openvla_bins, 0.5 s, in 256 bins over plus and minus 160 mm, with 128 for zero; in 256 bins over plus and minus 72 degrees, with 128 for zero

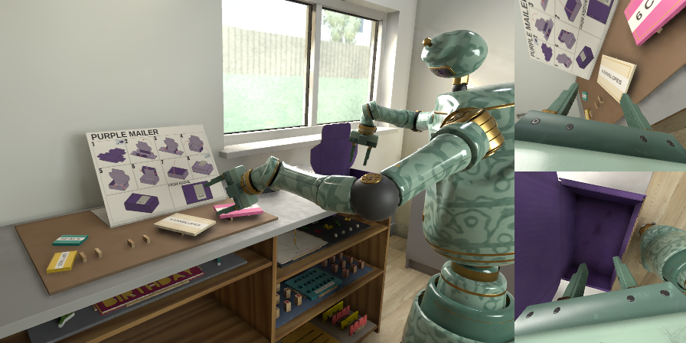R 423 -44 1465, -16 94 30, 90 26 -35, 47. L -121 77 1008, -79 34 51, 39 92 -1, 76. Base. Camera 440, 1 -97 -23

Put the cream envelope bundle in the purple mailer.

128 128 128 128 128 128 109 123 162 139 133 126 134 177 128 128 128
